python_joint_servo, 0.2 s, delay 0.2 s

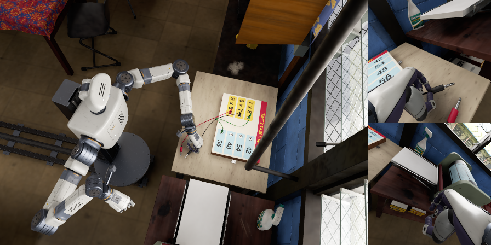R joints 133 94 -90 138 -88 97 -131, 350 -351 292, 0 0 -100, 99 -10 0, 6, tips 17 32 107, 18 63 108, 6 43 74, -10 40 66, -21 39 60. L joints 73 48 -89 110 55 -46 62, 539 86 30, -10 -32 -94, -96 29 0, 0, tips 18 -36 106, 19 -54 108, 6 -44 65, -10 -41 58, -21 -40 52. Torso joints 623. Base. Camera 644 -440 1682, -12 38 -92, 93 36 3
right.servo_j([2.321, 1.638, -1.569, 2.416, -1.536, 1.692, -2.284])
right.gripper.move(0.006)
right.move_thumb(0.017, 0.032, 0.107)
right.move_index(0.018, 0.063, 0.108)
right.move_middle(0.006, 0.043, 0.074)
right.move_ring(-0.010, 0.040, 0.066)
right.move_little(-0.021, 0.039, 0.060)
left.servo_j([1.270, 0.844, -1.550, 1.924, 0.967, -0.798, 1.075])
left.gripper.move(0.000)
left.move_thumb(0.018, -0.036, 0.106)
left.move_index(0.019, -0.054, 0.108)
left.move_middle(0.006, -0.044, 0.065)
left.move_ring(-0.010, -0.041, 0.058)
left.move_little(-0.021, -0.040, 0.052)
torso.move(0.623)
base.move(0.000, 0.000, 0.000)

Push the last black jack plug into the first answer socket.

right.servo_j([2.321, 1.639, -1.569, 2.417, -1.537, 1.692, -2.284])
right.gripper.move(0.007)
right.move_thumb(0.017, 0.032, 0.106)
left.servo_j([1.277, 0.845, -1.550, 1.926, 0.977, -0.802, 1.071])
left.move_thumb(0.018, -0.040, 0.104)
left.move_index(0.019, -0.051, 0.106)
left.move_middle(0.006, -0.045, 0.065)
left.move_ring(-0.011, -0.042, 0.057)
left.move_little(-0.021, -0.041, 0.053)
